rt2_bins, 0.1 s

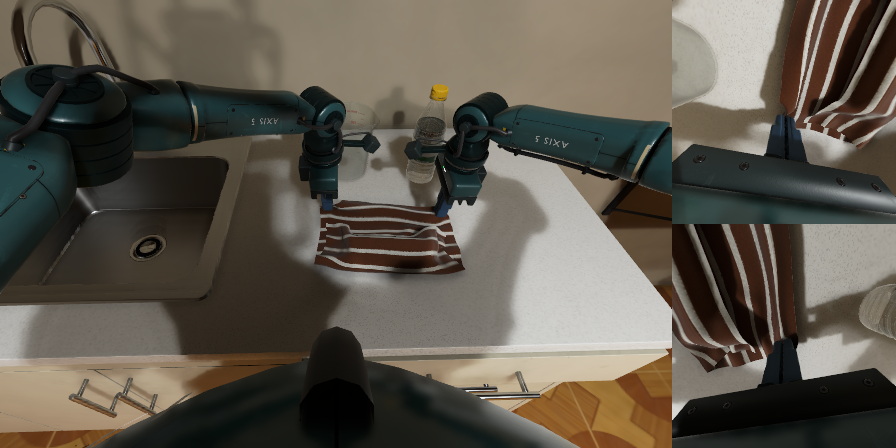R 560 -212 946, 6 2 -100, 100 0 6, 2. L 575 18 950, 9 -3 -100, -100 1 -9, 2. Base. Head 0 48. Camera 108 0 1404, 67 0 -74, 0 -100 0

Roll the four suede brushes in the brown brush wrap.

0 126 128 133 129 125 128 249 126 129 133 128 126 128 248 128 128 128 128 128
